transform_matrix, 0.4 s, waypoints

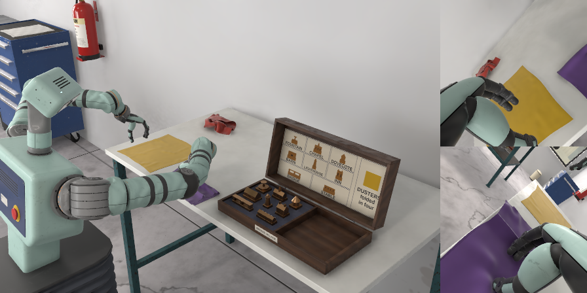R 595 38 13, 0 1 -100, 0 100 1, 36, tips 13 14 104, 18 62 105, 3 62 105. L 543 267 147, 0 0 -100, -100 1 0, 49, tips 12 -9 105, 18 -70 106, 3 -70 106. Base. Camera -373 -1291 953, 59 68 -43, 75 -66 -3
right matrix: -1.000 0.004 -0.004 0.595 0.004 1.000 0.012 0.038 0.004 0.012 -1.000 0.013; gripper: 0.036; thumb: 0.013 0.014 0.104; index: 0.018 0.062 0.105; middle: 0.003 0.062 0.105
left matrix: -0.008 -1.000 0.003 0.543 -1.000 0.008 -0.004 0.267 0.004 -0.003 -1.000 0.147; gripper: 0.049; thumb: 0.012 -0.009 0.105; index: 0.018 -0.070 0.106; middle: 0.003 -0.070 0.106
base: 0.000 0.000 0.000

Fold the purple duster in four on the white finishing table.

right matrix: -1.000 0.004 -0.004 0.595 0.004 1.000 0.013 0.038 0.004 0.013 -1.000 0.011; gripper: 0.014; thumb: 0.014 0.025 0.103; index: 0.018 0.056 0.104; middle: 0.003 0.059 0.104
left matrix: -0.008 -1.000 0.008 0.542 -1.000 0.008 -0.002 0.268 0.002 -0.008 -1.000 0.147; thumb: 0.013 -0.009 0.105
